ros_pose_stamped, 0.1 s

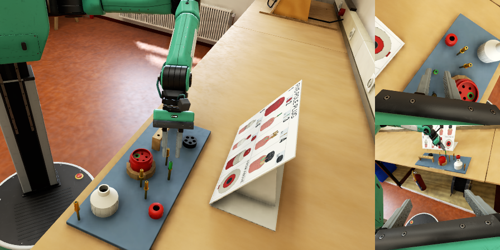R 371 -232 366, 27 80 -54, 94 -34 -4, 110. L 668 361 113, 46 -22 -86, -43 -90 0, 26. Camera 1153 49 652, -65 47 -60, 50 86 13
right_pose: {position: {x: 0.3707, y: -0.2316, z: 0.3664}, orientation: {x: -0.722, y: -0.497, z: -0.385, w: 0.289}}
right_gripper: {position: 0.1100}
left_pose: {position: {x: 0.6678, y: 0.3607, z: 0.1133}, orientation: {x: 0.940, y: -0.212, z: 0.259, w: 0.061}}
left_gripper: {position: 0.0255}

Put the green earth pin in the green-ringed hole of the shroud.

right_pose: {position: {x: 0.3711, y: -0.2319, z: 0.3663}, orientation: {x: -0.722, y: -0.496, z: -0.385, w: 0.289}}
left_pose: {position: {x: 0.6749, y: 0.3591, z: 0.0992}, orientation: {x: 0.940, y: -0.212, z: 0.260, w: 0.061}}
